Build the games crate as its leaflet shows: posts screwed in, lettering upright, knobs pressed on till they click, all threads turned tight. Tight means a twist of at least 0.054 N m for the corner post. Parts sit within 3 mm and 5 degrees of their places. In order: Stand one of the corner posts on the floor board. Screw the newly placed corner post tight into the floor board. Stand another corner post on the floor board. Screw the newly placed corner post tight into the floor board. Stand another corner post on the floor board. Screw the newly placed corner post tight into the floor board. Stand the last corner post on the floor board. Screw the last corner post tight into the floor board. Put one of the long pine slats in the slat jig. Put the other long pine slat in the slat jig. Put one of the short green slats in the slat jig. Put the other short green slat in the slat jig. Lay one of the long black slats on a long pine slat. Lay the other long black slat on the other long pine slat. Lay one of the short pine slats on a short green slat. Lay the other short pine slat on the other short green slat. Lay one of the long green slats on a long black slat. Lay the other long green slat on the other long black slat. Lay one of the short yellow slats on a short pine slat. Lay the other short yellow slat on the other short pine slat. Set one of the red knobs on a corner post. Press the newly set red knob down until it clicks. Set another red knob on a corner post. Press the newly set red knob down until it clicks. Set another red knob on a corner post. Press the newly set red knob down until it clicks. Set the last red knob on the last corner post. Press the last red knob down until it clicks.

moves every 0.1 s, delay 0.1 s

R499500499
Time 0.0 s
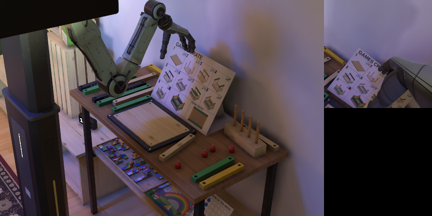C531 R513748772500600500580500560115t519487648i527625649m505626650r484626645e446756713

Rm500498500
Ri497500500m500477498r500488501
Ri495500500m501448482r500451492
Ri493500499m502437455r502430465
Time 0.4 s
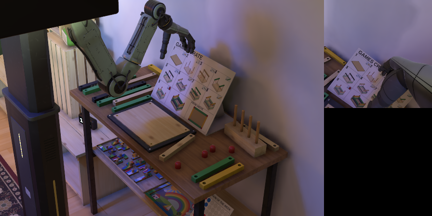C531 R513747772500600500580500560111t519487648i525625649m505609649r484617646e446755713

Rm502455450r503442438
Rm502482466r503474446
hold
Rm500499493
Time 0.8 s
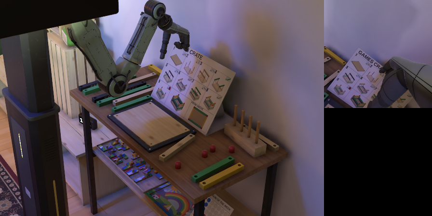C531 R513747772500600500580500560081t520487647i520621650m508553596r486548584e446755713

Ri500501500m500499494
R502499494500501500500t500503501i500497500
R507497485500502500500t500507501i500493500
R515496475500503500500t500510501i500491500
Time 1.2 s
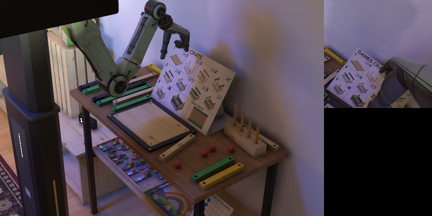C531 R514747770500600500580500560077t520489648i520618650m508552589r486548580e446755712

R522495465500504500500t500511500i500491500
R527496460500505500500t500510500i500490500
R529498458500506500500t500510500i500490500
R531501459500507500500t500510500i500490500
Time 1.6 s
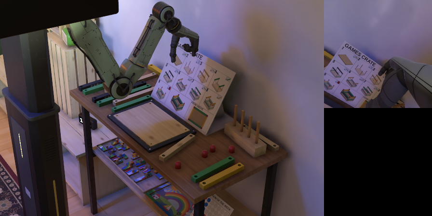C531 R524745755500600500584500554057t520503649i520605650m508552589r486548580e451755708

R532503460500507499500t500511500i500490500
R533505462499506499500t500511500i500489500
R534508463499506499500t500510500i500489500
R535512464500507500500t500510500i500489500
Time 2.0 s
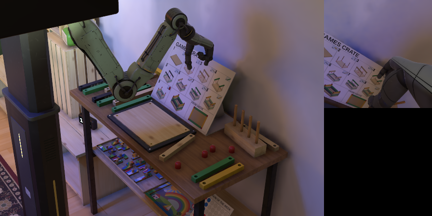C531 R539747738500600500589500546037t520516649i520592650m508552589r486548580e457754701

R535515467500507499500t500510500i501489500
R536519470500506499500t500510500i500495500
R536523473499504499500t500510500i500495500
R535528477499503499500t500504499i500493499r500501499
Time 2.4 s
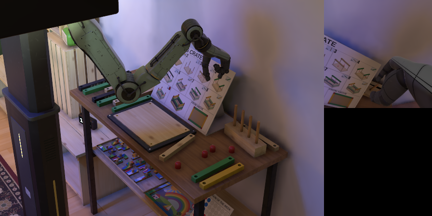C531 R555754724499600500593501537019t520528649i520581650m508552589r486548580e462752695

R534532482t501516496i503479495m500500497r500500497
R532535488t500501500i500501500m500501500r501500500
R529536494t500505499i500498499r501500500
R522531498500500498500t499495502i498511502m500500502r500500501
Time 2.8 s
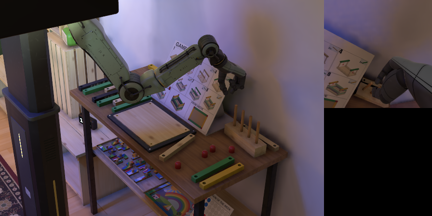C531 R571768716498600500593502536005t520537647i521572649m508552588r487548579e466750692

R514523501
R506514502
R501506502
hold
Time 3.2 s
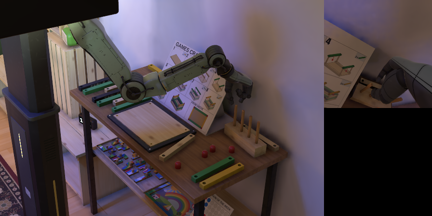C531 R577777716499600500593501536012t519534649i520578650m508552590r487548579e468749692

hold
hold
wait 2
R498500499
hold
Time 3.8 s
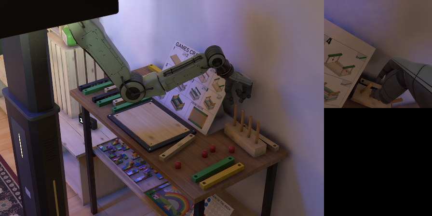C531 R577777717500600500593500536012t519534649i520579650m508552590r487548579e467749692

hold
R499502500
R499507503
R499513505
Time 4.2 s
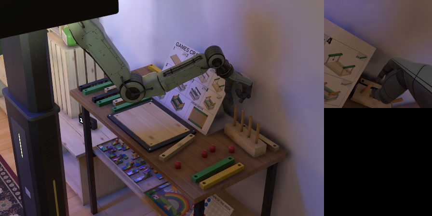C531 R577777717500600500593500536012t519534649i520579650m508552590r487548579e467749692

R498516504
R498516502
R499513501
R499509500
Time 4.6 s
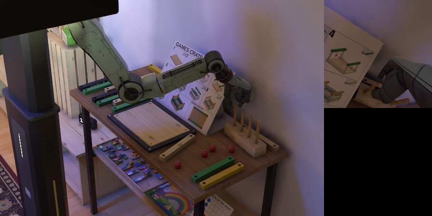C531 R576784719500600500593500536012t519534649i520579650m508552590r487548579e465750693

R499505499
R499502499
hold
hold
Rt500503500i500500501
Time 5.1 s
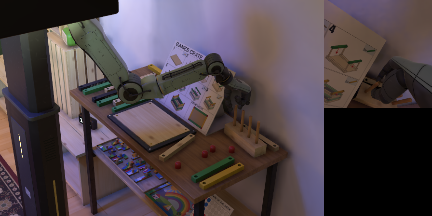C531 R576786719500600500593500536012t519534649i520579650m508552590r487548579e465751693

Rt500507500i500497501
Ri500495500
Rt500506500i501493500
Rt500505500i501493500
Rt500505500i501494500
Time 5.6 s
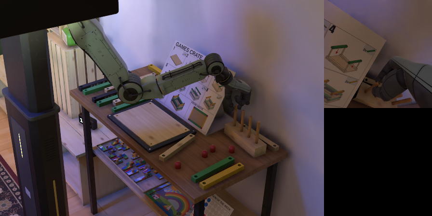C531 R576786719500600500593500536003t519541649i521574650m508552589r487548579e465751693

Rt500505500i500495500
Rt501504498i501494498
Rt501509496i502489496m500500497r500501497
Rt502513495i503486495m500500496r500500496
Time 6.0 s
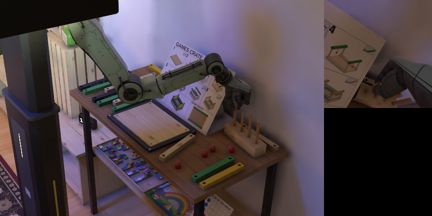C531 R576786719500600500593500536000t519543649i521570651m508552589r487548579e465751693

Ri502488496m500500496
Rm500500496r500500497
Rm500500496r500500497
Rm500500496r500500497
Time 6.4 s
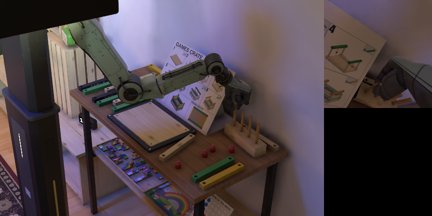C531 R577786719500600500593500536000t519543648i522569650m508552585r487548575e465751693

Rm500500496r500501497
R499499499m500500496r500501497
R499493499
R499486499m500501497r500501497
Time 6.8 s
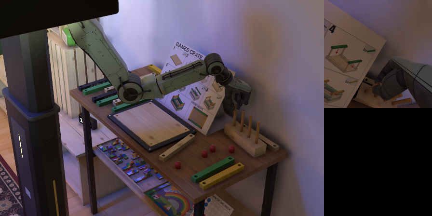C531 R577786719500600500593500536000t519543648i522569650m508553579r486549571e465751692

R499480499
R498476499
R499472499m500501499r500502499
R499471500
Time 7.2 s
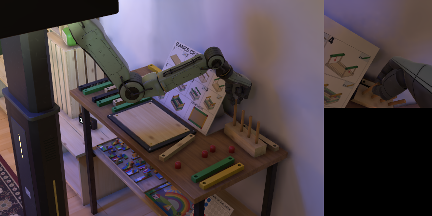C531 R576778719501600500593500536000t519543648i522569650m508554577r486550568e467750693

R499476500
R499483499
R499492499
hold
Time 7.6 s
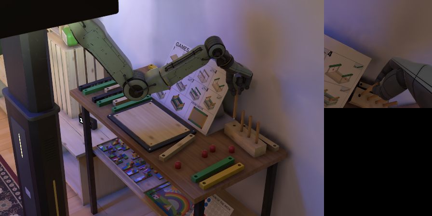C531 R576767719500600500593500536000t519543648i522569650m508554576r486552567e470747693

hold
B499500500
B492500500
B478500500
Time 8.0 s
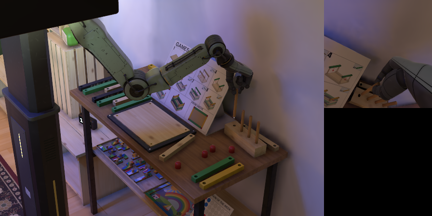C531 R576767719500600500593500536000t519543648i522569650m508554576r486552567e470747693

B465500500
B457500500
B455500500
B459500500
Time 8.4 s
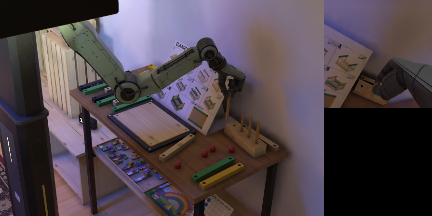C531 R566767711500600500593500536000t519543648i522569650m508554576r486552567e460747685

R501502501 B469500500
B481500501
hold
hold
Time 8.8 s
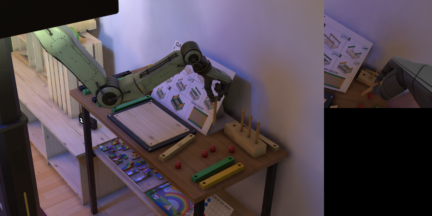C531 R552764700501600501593499536000t519543648i522569650m508554576r486552567e450746677

hold
hold
hold
hold
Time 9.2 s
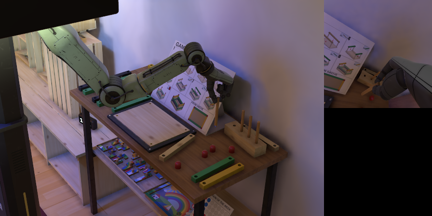C531 R555767702500600500593500536000t519543648i522569650m508554576r486552567e450746678

hold
hold
hold
R497499499t503513496
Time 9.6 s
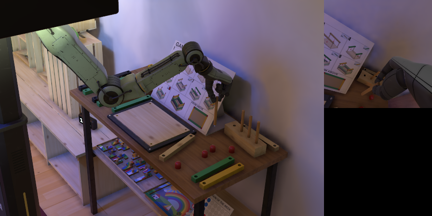C531 R555767702500600500593500536000t519543648i522569650m508554576r486552567e450746677

R489496503
R481494509
R471493514
R462493518
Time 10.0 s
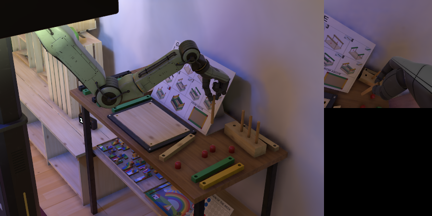C531 R550765704500600500593500536000t520543648i522569650m508554576r486552567e448748678

R456495520500498500500
R454497520500496501500
R453500520500492501500
R454503521500487501500
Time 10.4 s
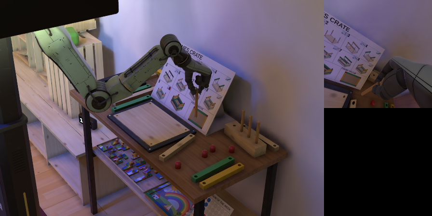C531 R532762712501600500592499538000t520543648i522569650m508554576r486552567e436754680

R454506521500484501500
R454507521500484501500
R453508521500484502500
R453509521500483502500
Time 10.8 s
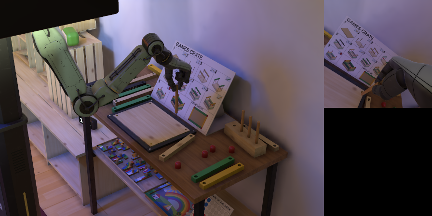C531 R512763721502600500582499557000t520543648i522569650m508554576r486552567e423759680

R454511520500482501500
R454512520501482501500
R454513521501483501500
R455513520500483501500
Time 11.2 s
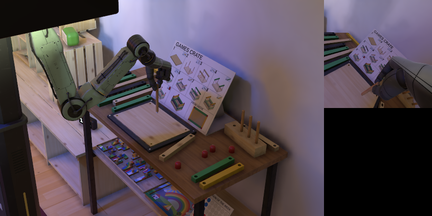C531 R491767730501600500565500576000t520543648i522569650m508554576r486552567e410762678

R455514520500482501500
R455514520501483501500
R455514520501484501500
R455515520500484501500
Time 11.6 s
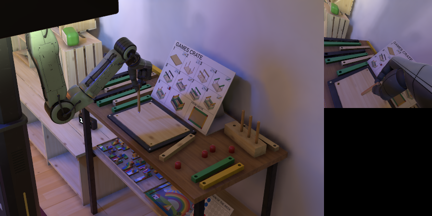C531 R471773739501600500543500590000t520543648i522569650m508554576r486552567e399763674

R457515519500485501500
R461514518501486501500
R471510514501490501500
R480507509501493501500
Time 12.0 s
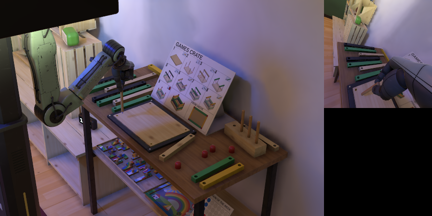C531 R452779748501600499522500598000t520543648i522569650m508554576r486552567e392764670

R490505505
hold
R500501500
hold
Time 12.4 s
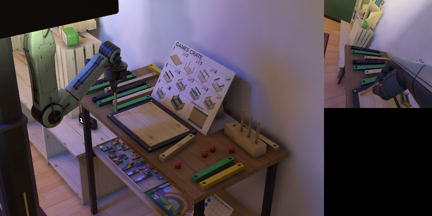C531 R447780750500600500516500599000t520543648i522569650m508554576r486552567e390764668

hold
hold
R501502500
hold
hold
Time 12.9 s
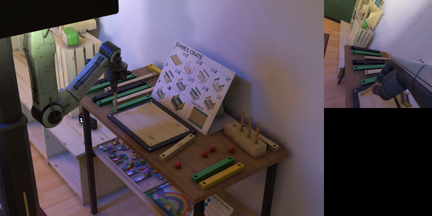C531 R447780750500600500516500599000t520543648i522569650m508554576r486552567e390764668

hold
R500504500501500499500
R500507500502500498500
R499508500
R499507500501500499500
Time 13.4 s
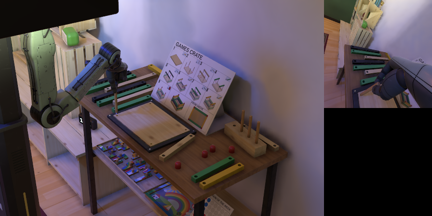C531 R447782750502600502516498599000t520543648i522569650m508554576r486552567e389764667

hold
hold
hold
hold
R501502500
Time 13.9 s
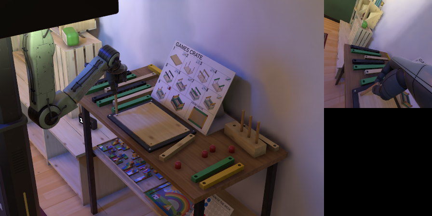C531 R447783750502600502516497599000t520543648i522569650m508554576r486552567e388763666

hold
R500504500
R500505500
R500506500
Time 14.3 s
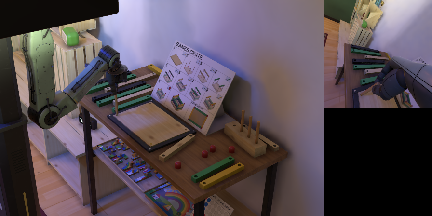C531 R447784750502600502516497599000t520543648i522569650m508554576r486552567e388763666

R500505500
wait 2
Rt501503499i501497499m500500501r500500501
Rt500496500i501504500m500500503r500499502
Rt498496500r500499503
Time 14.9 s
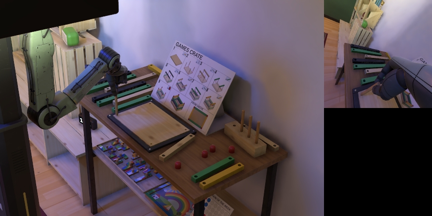C531 R447785750502600503516497599000t520543648i522570651m508554576r486552568e387763665

Rt494498500i505502500m500500503r500499503
Rt490502500i509498500m500500503
Rt489506500i510495500r500500502
Rt493507500i506494500m500500502r500500502
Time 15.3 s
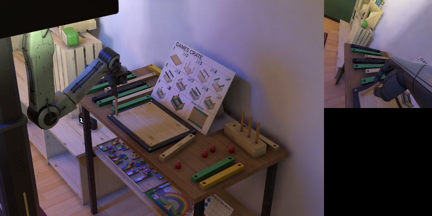C531 R447786750502600502516497599002t511541648i530571651m508554581r486551571e387763665

Rt500507499i501493499
Rt506508499i497492498m500500501r500500501
Rt508508499i495491498m500500501r500500501
Rt508505500i496495499
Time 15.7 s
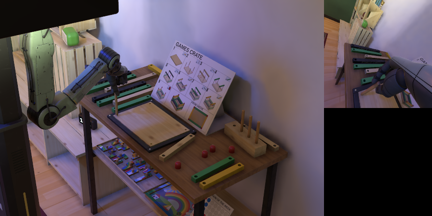C531 R447785750502600502516497599000t509549648i532563650m508554582r486551573e387763665

Ri497496499
Rt508504499i497496498m500500501
Rt510505499i497496498
Rt510505498i496496497r500500501
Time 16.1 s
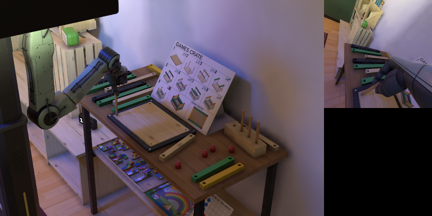C531 R447785750502600503516497599000t510547649i529565651m508554583r486551574e387763665

Rt510506497i496495497
Rt510507497i496493497
hold
R500501500t508509498i499492498
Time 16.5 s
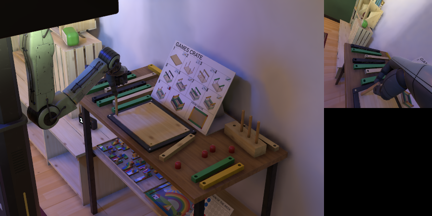C531 R447786750502600502516497599000t517544648i523569650m508554584r486551575e387763665

Rt503499500i499501500
Rt502496500i499504500
hold
Rt496498500i503502500
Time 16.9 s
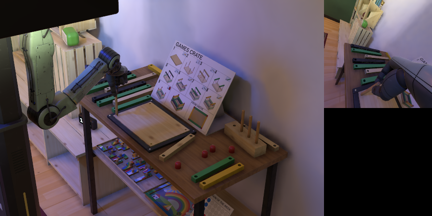C531 R447786750502600503516497599003t520541649i521572651m508554584r486551575e387763665

Rt491501500i508499500
Rt488505500i511496500
Rt490507500i510494500
Rt496507499i504494499
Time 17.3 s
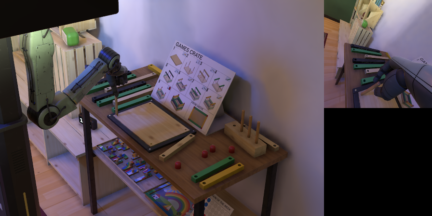C531 R447786750502600502516497599001t510543649i531570651m508554584r486551575e387763665

Rt503508499i498492498
Rt508509499i495491498
Rt509505500i496494499
Ri497496499
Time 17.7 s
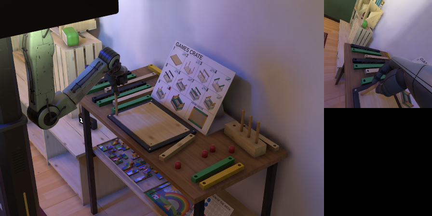C531 R447785750502600503516497599000t509549649i531564650m508554584r486551575e387763665

Rt508504499i497496498
Rt509505499i497496498
Rt510505498i497496498
Rt510506498i496495498
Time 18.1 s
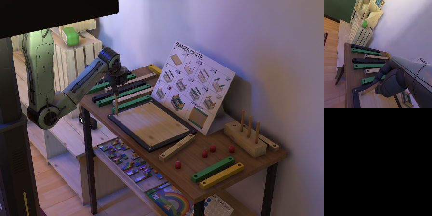C531 R447785750502600503516497599000t511546649i528566651m508554584r486551575e387763665

Rt510507497i496494497
Rt509508497i496493497
Rt509509497
Rt504500500i498500500
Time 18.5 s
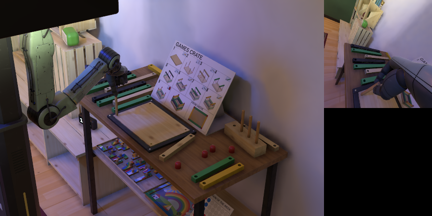C531 R447786750502600503516497599000t517543649i522569651m508554584r486551575e387763665

Rt502498500i499503500
Rt502496500i500504500
Rt499497500i502503500
Rt493499500i506501500
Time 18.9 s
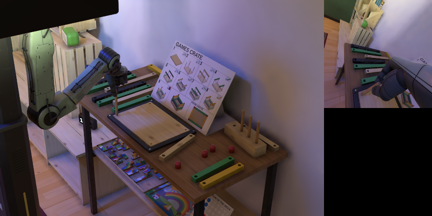C531 R447786750502600502516497599004t520540649i521572651m508554584r486551575e387763665

Rt489504500i510497500
Rt489507500i511494500
Rt494507499i506493499
Rt501507499i500493499
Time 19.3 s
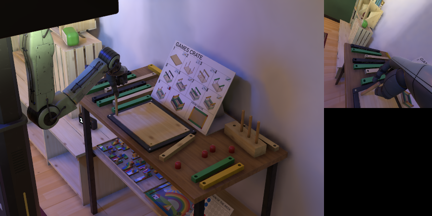C531 R447786750502600502516497599000t508544649i533569651m508554584r486551575e387763665

Rt506508499i496492498
Rt508508499i495492498
Rt508505500i497496499
Rt508505499i497496498
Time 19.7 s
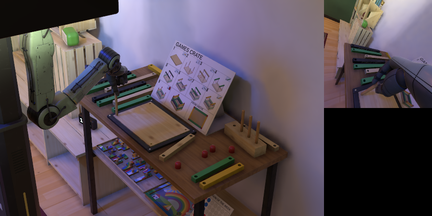C531 R447785750502600503516497599000t510548648i531564650m508554584r486551575e387763665

Ri497496498
Rt509505498i496496498
Rt510506498i496495498
Rt510506498i496494498
